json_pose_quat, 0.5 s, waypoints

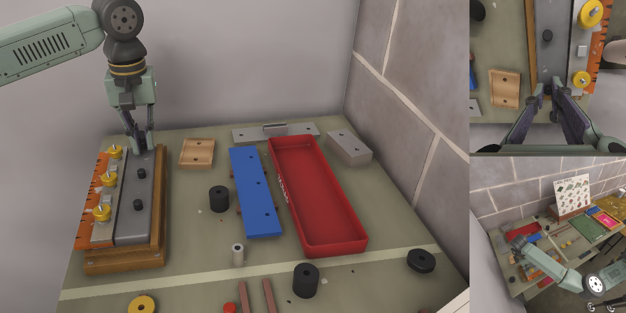R 859 25 70, 0 0 -100, -57 82 0, 13. Base. Camera 391 -442 484, 71 39 -59, 47 -88 -3
{"arm": {"position": [0.859, 0.025, 0.070], "rotation": [0.002, -0.301, 0.954, 0.000], "gripper": 0.013}, "base": [0.000, 0.000, 0.000]}

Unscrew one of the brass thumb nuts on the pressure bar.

{"arm": {"position": [0.859, 0.025, 0.062], "rotation": [0.002, -0.300, 0.954, 0.000], "gripper": 0.000}}
